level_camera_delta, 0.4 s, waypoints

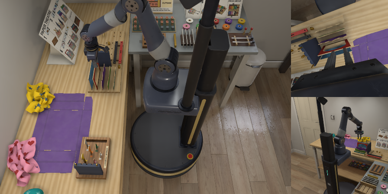R -284 1082 957, -1 100 -1, -1 -1 -100, 27. Base. Camera 1293, 0 83 56, 100 0 0

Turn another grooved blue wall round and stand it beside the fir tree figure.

R496532651501500500500 B500500500
